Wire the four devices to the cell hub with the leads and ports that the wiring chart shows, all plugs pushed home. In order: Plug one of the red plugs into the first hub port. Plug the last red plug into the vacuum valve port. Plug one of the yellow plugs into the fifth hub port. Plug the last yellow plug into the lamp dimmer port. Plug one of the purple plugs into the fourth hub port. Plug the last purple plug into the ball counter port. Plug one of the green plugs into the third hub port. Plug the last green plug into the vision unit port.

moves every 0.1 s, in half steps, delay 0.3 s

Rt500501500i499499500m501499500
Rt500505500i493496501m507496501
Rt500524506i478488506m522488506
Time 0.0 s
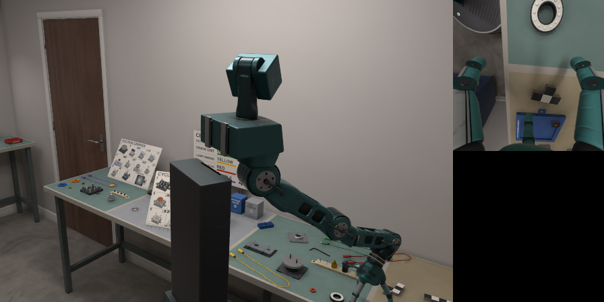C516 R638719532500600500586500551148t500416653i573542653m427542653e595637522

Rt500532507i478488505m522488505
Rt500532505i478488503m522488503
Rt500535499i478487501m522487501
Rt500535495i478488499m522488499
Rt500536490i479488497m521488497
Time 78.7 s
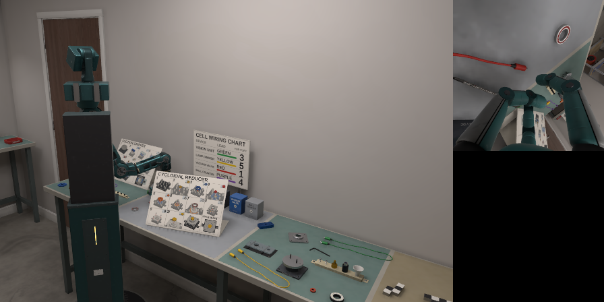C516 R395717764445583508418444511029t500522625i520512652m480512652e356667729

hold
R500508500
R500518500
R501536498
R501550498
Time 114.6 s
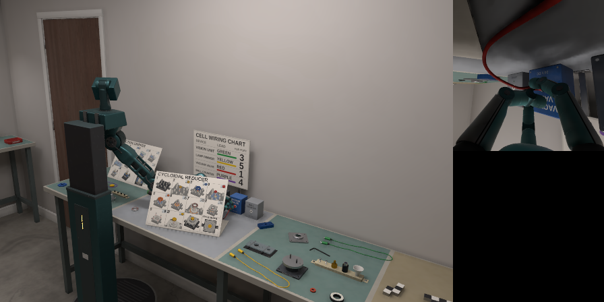C516 R514723730580559513515460591013t500522625i510506653m491505653e405691741

Ri494497497m500500499
hold
hold
R507500522i495497498m497502499
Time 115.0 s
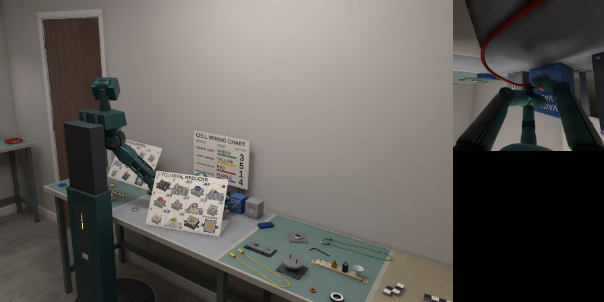C516 R514722730580559512515461591012t500522625i512507654m493504653e406690741

R505502521i493496497m496502499
R508504518i491495496m495503499
R513502516i490494496m495503501
R511496515i489494496m497502503
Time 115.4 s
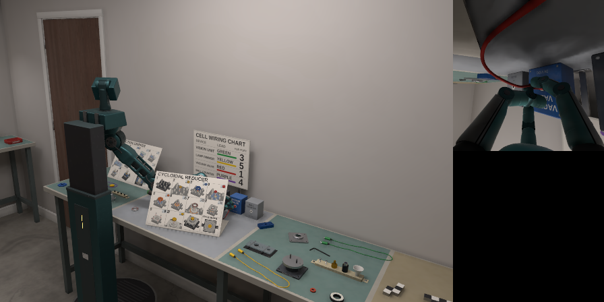C516 R514722730580559512516460591013t500522625i511506653m491505652e405691741

R508490518i489494495m500500503
R504490523
R501490524
R505496519i501501499m503498500
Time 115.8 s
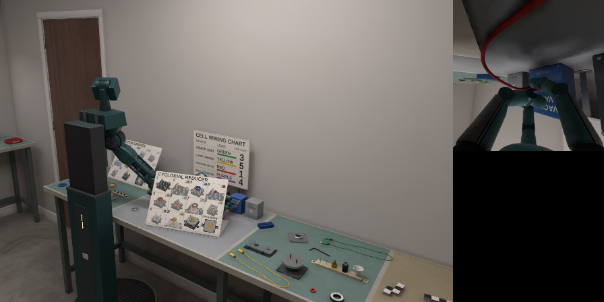C516 R514722730580559512516460590013t500522625i509505653m490506652e406690741

R511502517i502501499m505497499
R513504516i503502499m507496498
R513504516i501501498m507496497
Ri499500499
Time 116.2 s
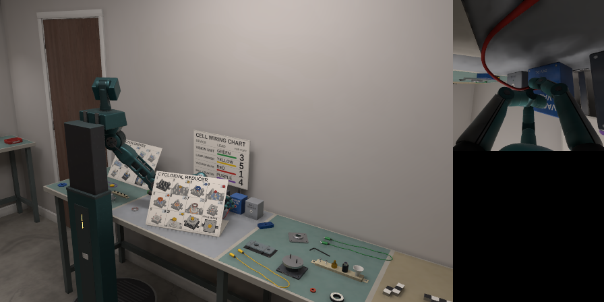C516 R514722731580559512515460591013t500522625i510506653m491505653e405691741

R509500516i497498499
R506500513
R502502505
R498504499
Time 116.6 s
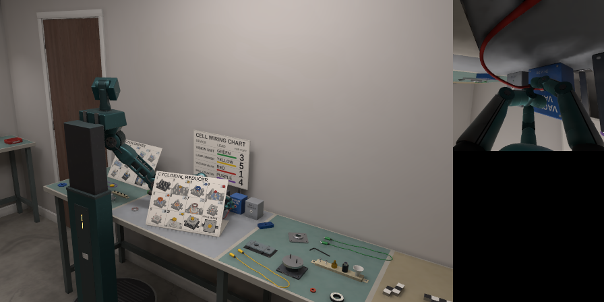C516 R514722730580559513515460591013t500522625i511507652m492505652e406690741

R496504494
Ri496498501m500500499
R498502495i494496500
Ri492495500
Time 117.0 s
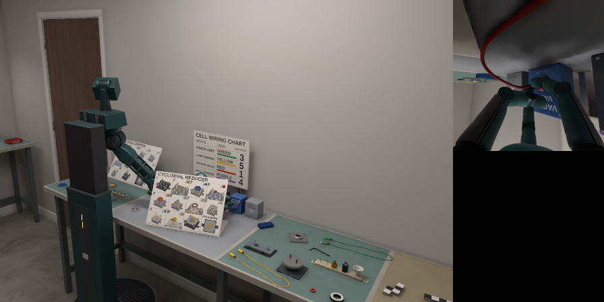C516 R514723730580558514514460591013t500522625i511506652m491505653e405691740

Ri491495498m502499498
R501500498i492495496m505497497
Ri496497496m507496496
hold
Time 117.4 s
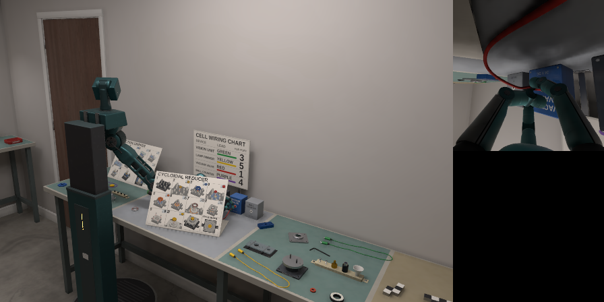C516 R514723729580559514514460591013t500522625i508505655m488507653e405691740

hold
hold
hold
Ri509505501m491505500
Ri509505500m491505499
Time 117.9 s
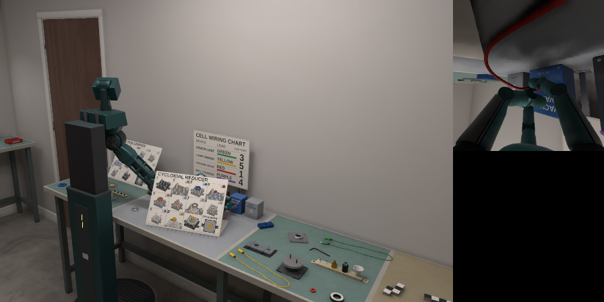C516 R514723729580558514514460591013t500522625i508505653m489506653e405691740

Ri509505499m491505499
Ri509505499m492504500
Ri505503500m497502501
Ri503502500m499500501
hold
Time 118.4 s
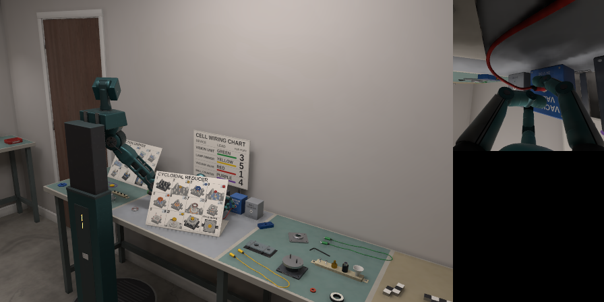C516 R514723729580559513514460591027t500522625i517510653m480512652e405691740

hold
hold
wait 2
R501500503
hold
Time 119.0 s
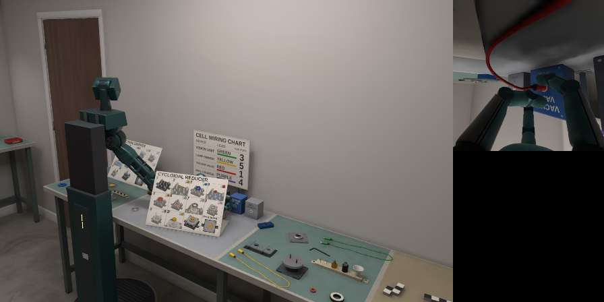C516 R514723729580558514514460591030t500522625i520512653m479512653e405691740

R499498502
hold
hold
R496498500
R493492502
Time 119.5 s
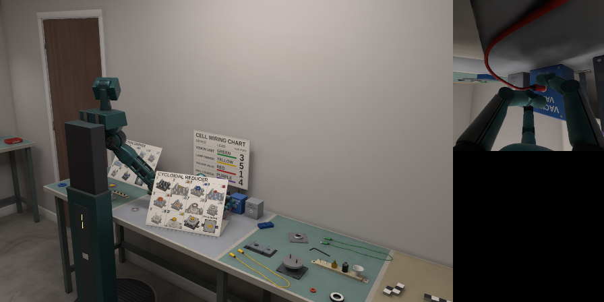C516 R514723729580558514514460591030t500522625i520512653m479512653e405691740

R488484504495500502500
R483474511490498505500
R481466538478494507500
R481454561468492511500
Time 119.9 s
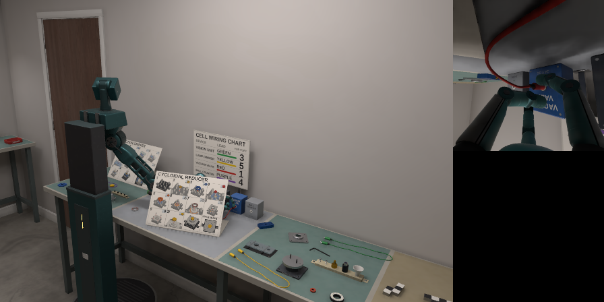C516 R513722729580559513514460591030t500522625i520512653m479512653e404692741

R488428547459496518500
R499400515453502521500
R505380493454506525500
R505374487460508532500
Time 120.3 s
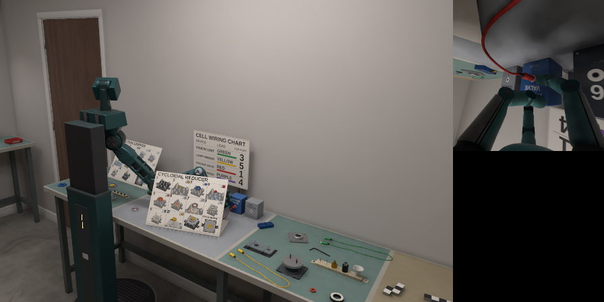C516 R509713738575566505512478597030t500522625i520512653m479512653e406690748

R501372492470506540500
R497376497480500546500
R491382486494494549500
R485394466507490550500
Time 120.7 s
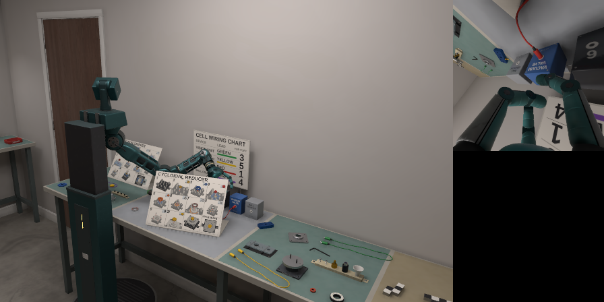C516 R509689736560578480517512598030t500522625i520512653m479512653e420671755

R477408438518486548500
R468424417528484545500
R459442401535484537500
R456458393538484530500
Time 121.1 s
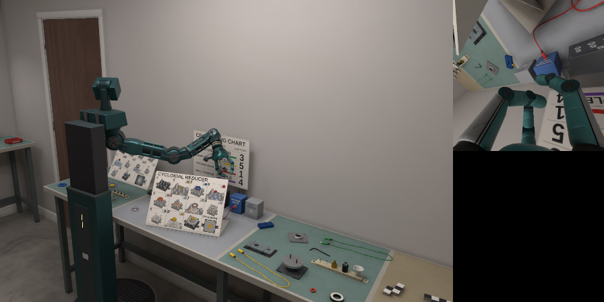C516 R505666732530593481506518598030t500522625i520512653m479512653e431641751

R451472389539486521500
R447482387537490514500
R443492388535492509500
R440498389535494505500
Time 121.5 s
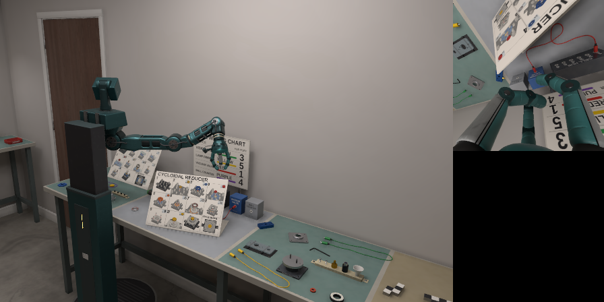C516 R496655711505600508493493599030t500522625i520512653m479512653e432622729

R434502393533496502500
R431504396530498499500
R428504397527500496500
R429506402526502495500
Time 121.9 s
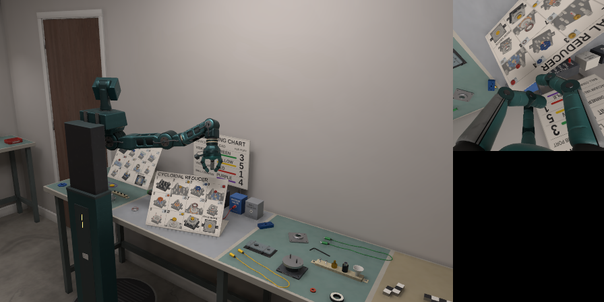C516 R483654689498594534489466593030t500522625i520512653m479512653e424617707

R433506412523506492500
R442504428516506491500e451486443
R458504447511506494500e461486463
R475500469507504494500e477492476
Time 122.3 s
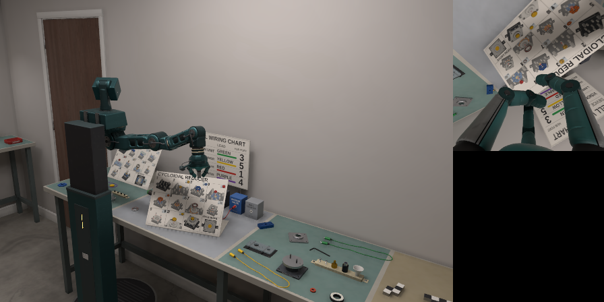C516 R468655668501585552488448585030t500522625i520512653m479512653e413614690

R490500487e492506486
hold
R500498500
hold
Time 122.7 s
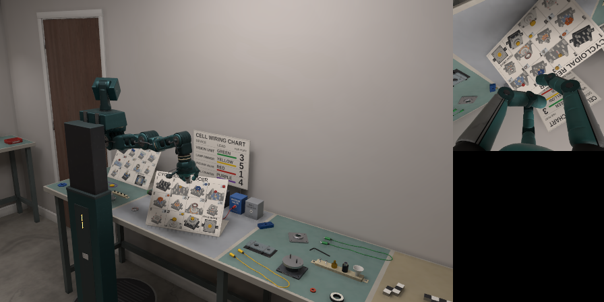C516 R460655658508581558488443581030t500522625i520512653m479512653e407613684

hold
hold
B498500504
B493500515
B487500532
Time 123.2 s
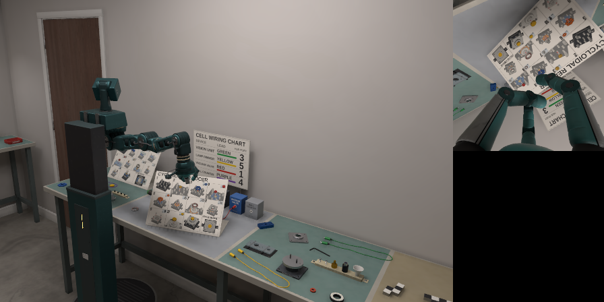C516 R460655658508581558488443581030t500522625i520512653m479512653e407613684

R498500499 B480499548
R498500499 B474499560
R499500502 B470498567
B469498571
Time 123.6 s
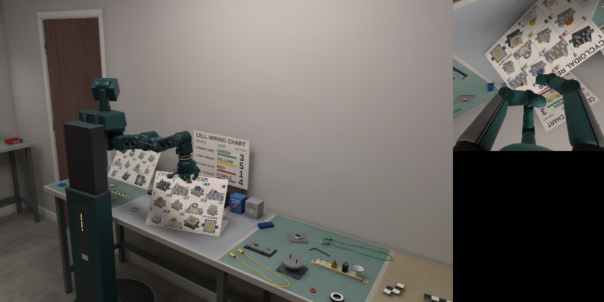C516 R463655663504581558483443580030t500522625i520512653m479512653e408613685

B470498571
B472498565
B476499556
B481499542
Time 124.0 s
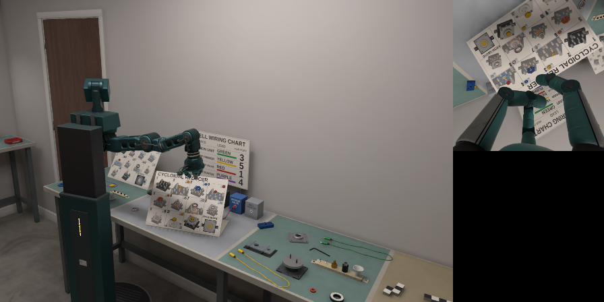C516 R467655678492581558467443575030t500522625i520512653m479512653e410615689

R500500500 B488499527
R500500500 B495500512
R500500500e499478497 B496500504
B491500508
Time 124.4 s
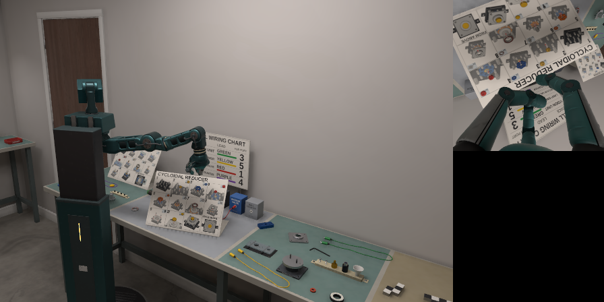C516 R468655690483581556456443569030t500522625i520512653m479512653e410615692

B483499516
R498500493 B476499524
R498500493 B469499529
B463499534
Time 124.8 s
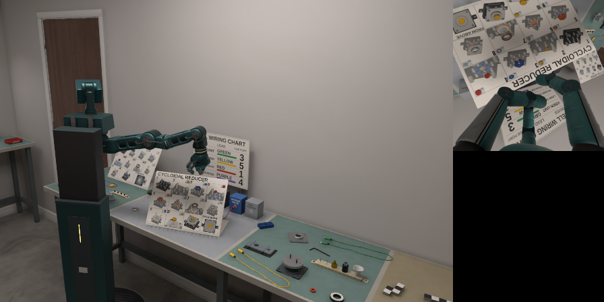C516 R468655691481581555454443568030t500522625i520512653m479512653e410613690

B457498541
B452498547
R500500500 B446497552
B442497556
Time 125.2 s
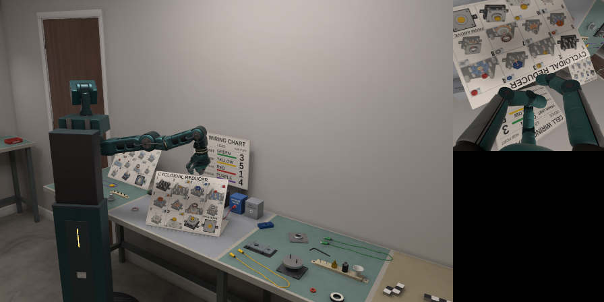C516 R468655689477581554448443564030t500522625i520512653m479512653e409614684

R501500498 B438496560
B434496563
B431496566
B429495568
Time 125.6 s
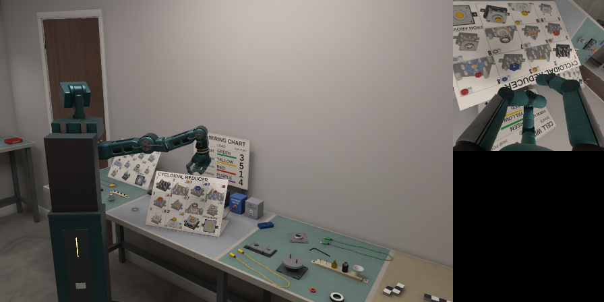C516 R466655689469581549439443555030t500522625i520512653m479512653e410614673

B427495571
B425495571
B425495571
B426495572
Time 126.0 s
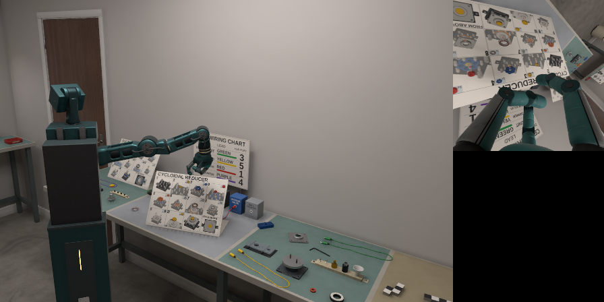C516 R465655688459581542429443541030t500522625i520512653m479512653e414615661

B427495571
B428495570
B430495568
B432495564
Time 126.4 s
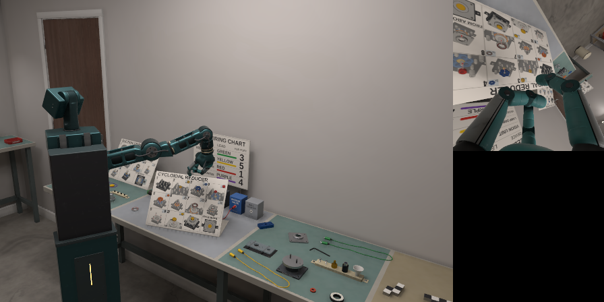C516 R465655685451581533422443525030t500522625i520512653m479512653e420615648

B436496560
B440496556
B445496553
B449497548
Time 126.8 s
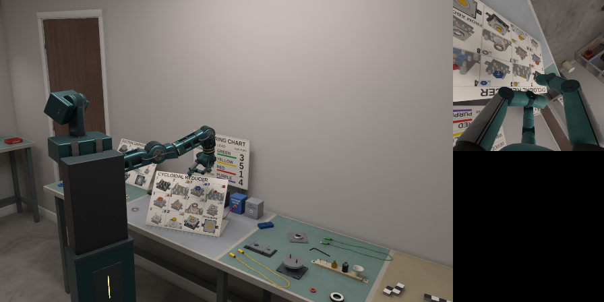C516 R465655683445581521418443507030t500522625i520512653m479512653e428615638

B455497541
B461498536
B467498530
R497500501 B473499522
